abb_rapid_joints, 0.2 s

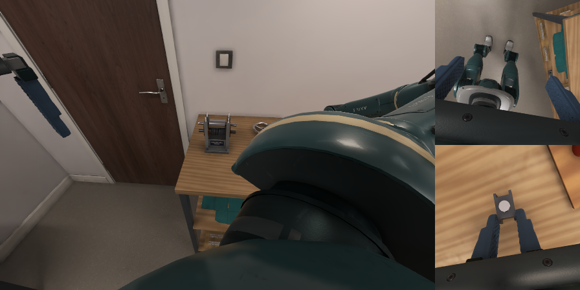R joints 66 125 -112 86 -72 44 22, 49 -708 76, 4 -11 -99, -93 -36 0, 24. L joints 129 9 -90 88 -52 97 -99, 351 -32 444, 0 0 -100, 0 -100 0, 110. Torso joints 494. Base. Head -54 41. Camera 79 -68 570, 44 -61 -66, -81 -58 0
T_ROB_R: MoveAbsJ [65.8,124.7,-112.0,86.0,-72.3,44.3,21.8], vmax, fine, tool0;
T_ROB_R: g_MoveTo 23.6;
T_ROB_L: MoveAbsJ [129.0,9.2,-90.1,88.0,-51.6,96.9,-98.7], vmax, fine, tool0;
T_ROB_L: g_MoveTo 110.0;
Set_torso [494.0];
Set_base [0.0,0.0,0.0];
Set_head [-54.3,41.4];

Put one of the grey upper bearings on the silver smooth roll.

T_ROB_R: MoveAbsJ [62.9,118.3,-105.4,87.4,-72.8,50.8,28.8], vmax, fine, tool0;
T_ROB_R: g_MoveTo 8.8;
Set_base [-0.1,0.0,0.0];
